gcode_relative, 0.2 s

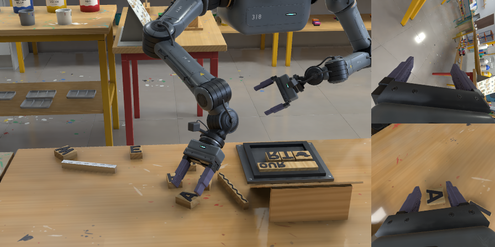R 649 -492 53, 48 -63 -61, -80 -60 0, 64. L 115 -42 41, -32 -81 -49, -70 -15 70, 94. Base. Camera 1776 -816 760, -88 25 -41, 28 96 -1

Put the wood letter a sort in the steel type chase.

T1 G91 G1 X0.2 Y-0.6 Z-16.3
